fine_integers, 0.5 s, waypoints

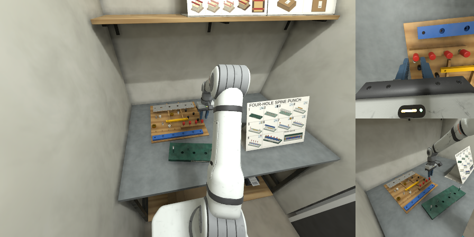R 632 -156 102, -1 0 -100, 0 100 0, 27. Base. Camera 6 135 692, 73 -13 -67, -17 -98 0
63223,-15617,10241,7,-31315,21,2652,0,0,0

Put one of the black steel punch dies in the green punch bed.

69727,-14599,5862,2,-31392,20,2652,-13,0,0
